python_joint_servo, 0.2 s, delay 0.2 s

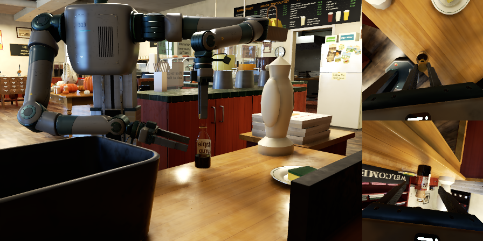R joints 32 -2 -89 89 -145 16 -3, 315 393 849, -1 96 -26, -100 -1 0, 109. L joints 86 95 -104 140 76 -79 147, 315 458 960, 0 0 -100, 98 19 0, 29. Torso joints 787. Camera 1407 470 1115, -98 -8 -16, -8 100 0
right.servo_j([0.557, -0.028, -1.556, 1.554, -2.536, 0.282, -0.053])
right.gripper.move(0.109)
left.servo_j([1.503, 1.660, -1.815, 2.445, 1.326, -1.370, 2.570])
left.gripper.move(0.029)
torso.move(0.787)

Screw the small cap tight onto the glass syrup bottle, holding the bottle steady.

right.servo_j([0.572, -0.052, -1.576, 1.516, -2.515, 0.252, -0.058])
right.gripper.move(0.103)
left.servo_j([1.503, 1.660, -1.815, 2.444, 1.326, -1.370, 2.569])
left.gripper.move(0.000)
